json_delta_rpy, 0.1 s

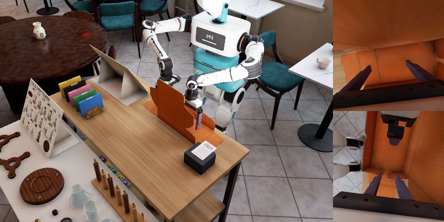R 479 -55 884, 1 1 -100, 99 -10 1, 49. L 504 135 849, 8 2 -100, -13 -99 -3, 128. Base. Camera 1512 819 1943, -59 -49 -64, -65 76 1

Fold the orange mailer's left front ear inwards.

{"right": {"grip": 0.39}, "left": {"position": {"x": -9.8, "y": 8.4, "z": 20.7}, "rotation": {"roll": -0.7, "pitch": 0.4, "yaw": -5.5}, "grip": 0.69}}
